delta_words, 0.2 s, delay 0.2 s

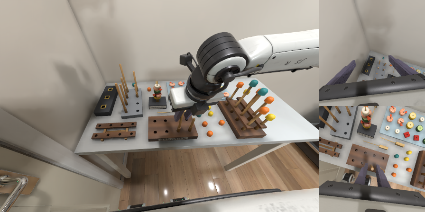R 85 327 245, -6 96 26, 98 0 22, 30. L -216 -24 441, -30 82 49, 85 0 52, 128. Camera 459, 0 74 68, 100 0 0

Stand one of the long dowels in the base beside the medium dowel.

R up 13 away 1 tipaway 0 L right 0
